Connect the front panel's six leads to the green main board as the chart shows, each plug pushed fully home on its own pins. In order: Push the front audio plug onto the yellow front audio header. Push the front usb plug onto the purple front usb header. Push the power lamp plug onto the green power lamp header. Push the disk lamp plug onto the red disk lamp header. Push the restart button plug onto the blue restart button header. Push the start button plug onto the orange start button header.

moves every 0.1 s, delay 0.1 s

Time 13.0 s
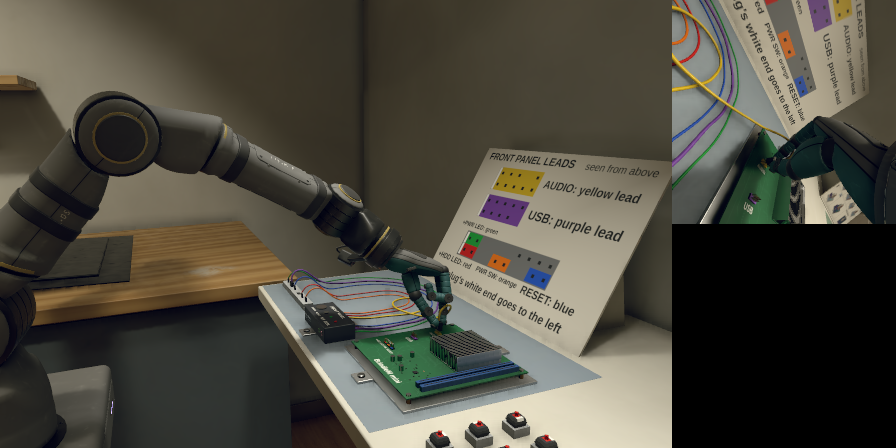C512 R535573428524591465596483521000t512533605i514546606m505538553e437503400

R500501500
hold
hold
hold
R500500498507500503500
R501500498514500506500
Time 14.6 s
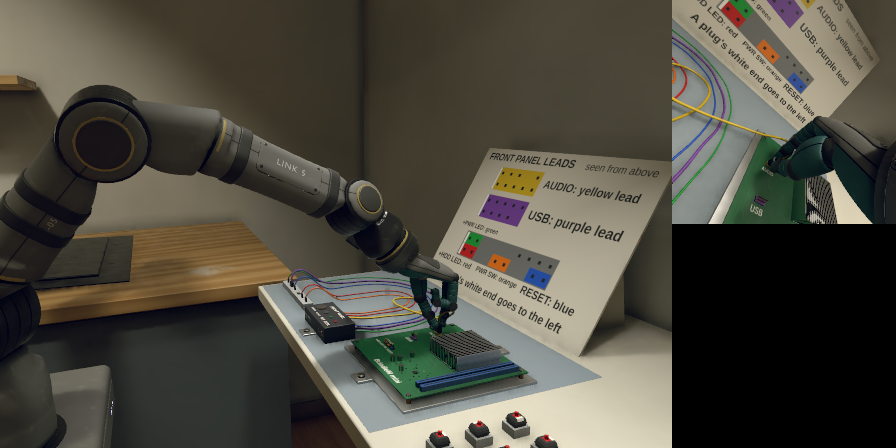C512 R535573428510599502598490516000t512534605i514546606m505538553e438503388

R500505500t504524489i504476488m500500502
R500508500t506535479i507466478m500500501
R500511500t507536478i508465477
R500513499m500500499
R501514499
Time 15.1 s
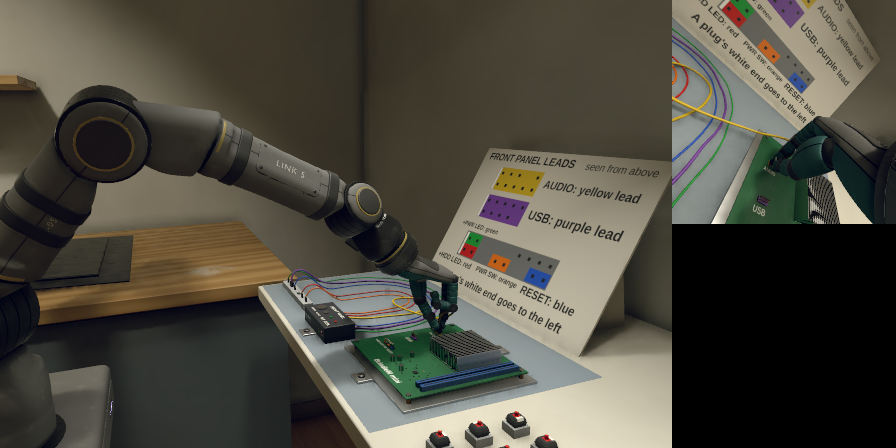C512 R535574428511599502598489516000t510536604i514546606m505538554e439503389

R501514499i508465476
hold
hold
hold
R501506499499500501500t509533480i508466477
R500501500t507525487i505474485m500500501
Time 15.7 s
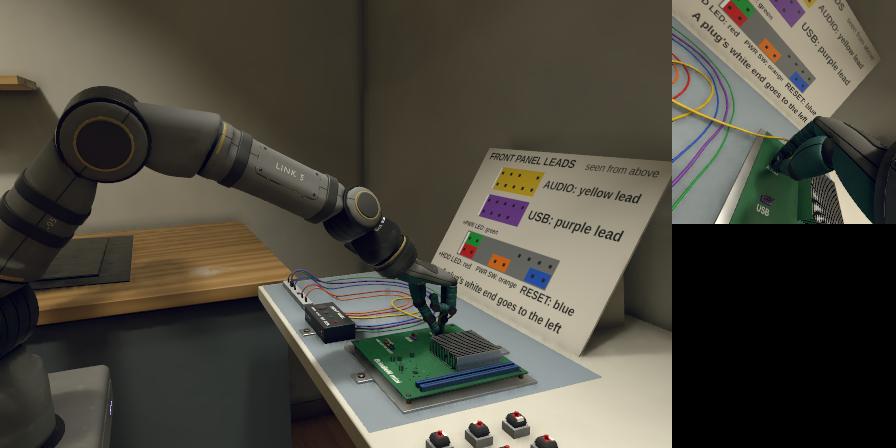C512 R535575428512599502598488516000t508536604i514545606m505538553e439503389

R500500500t505506497i501492496m500499505
Rt504492500i499505499m500499507
Rt504490501i499507500m500500504
Rt504489501i499507500m500500502
Rt501494500i499506500m500500502
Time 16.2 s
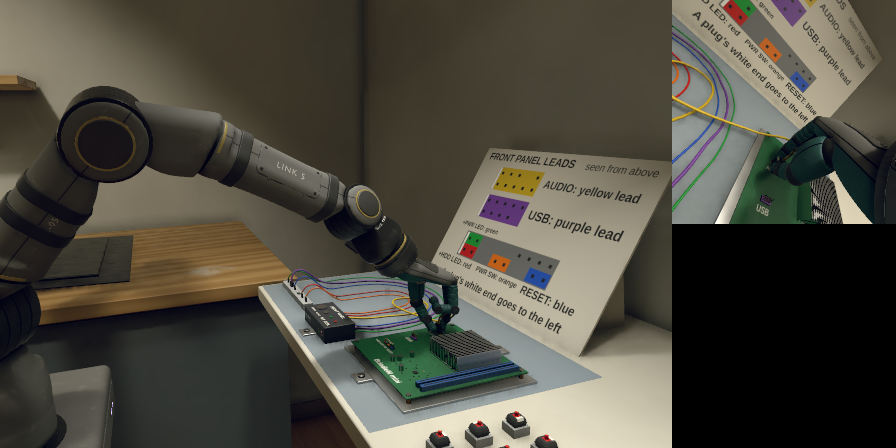C512 R535575428511599501598489516002t512529604i513550605m505537559e438503389

Rt500499500i499505500m500500503
Rm500500503
Rm500500503
hold
R501498500i500502501
R500492503
R499484507i500501501
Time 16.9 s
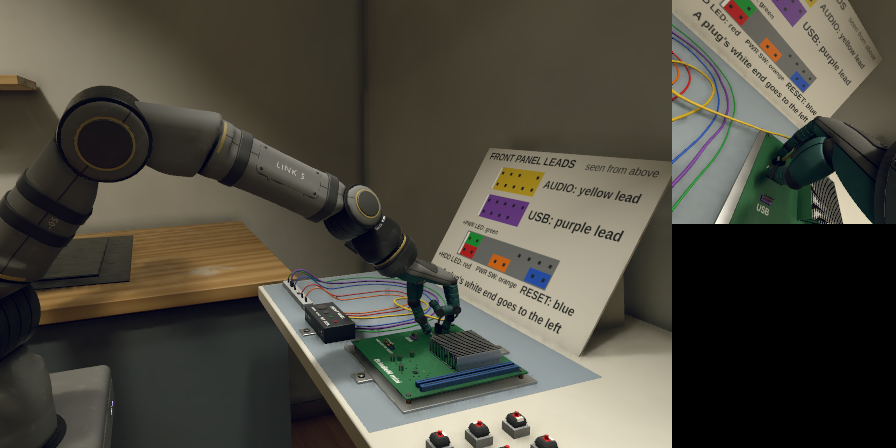C512 R535575428511599501598489516007t513526604i513555605m505537564e438503389

R498475512499500500500i499500500m500500499
R495471516498500500500i500499500
R487471523496500499500i500498500
R477475531495500499500m500500499e486491511
R466483538494499499500
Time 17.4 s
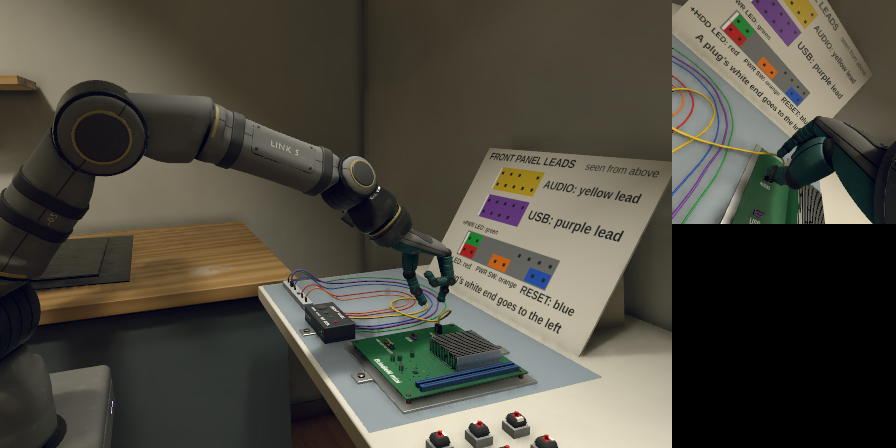C512 R533564434511599499598489516007t513526604i513554606m505537563e436501391

R459492540493499499500i500499499
R456497541493499498500
R455499541493500498500
R455499541493500498500
R454499540492500499500
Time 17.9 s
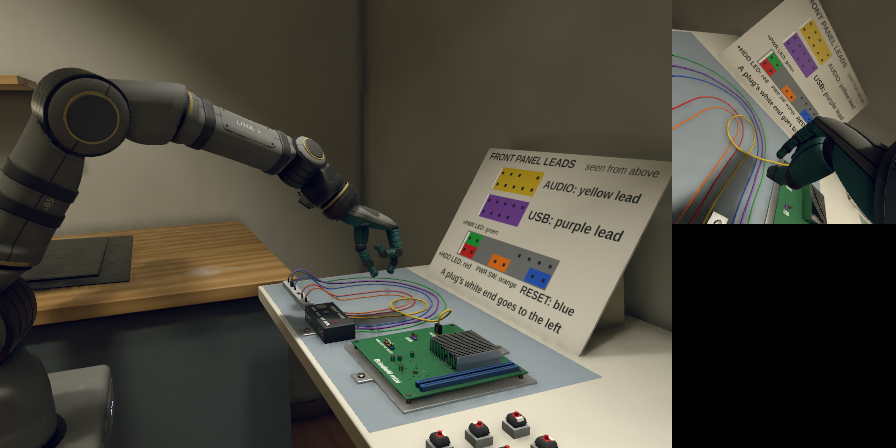C512 R513560455514598488598488519006t513526604i513552605m505537562e426496401

R454499540492499499500
R455499541493499499500
R455499541493499499500
R455499541493499498500
R457499538492499498500
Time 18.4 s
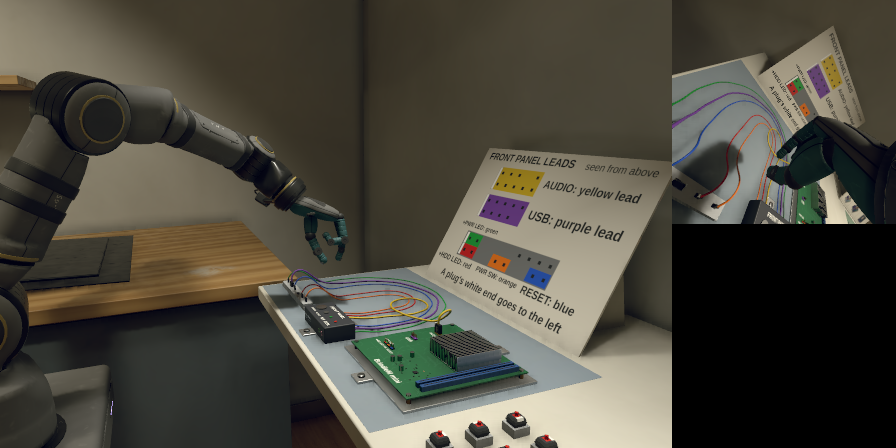C512 R494559472516596477597488521006t513526604i513553605m505537562e424497408

R462500535492500498500
R471503527494500499500e502515523
R480507521
R488510514498500500500
R492512511
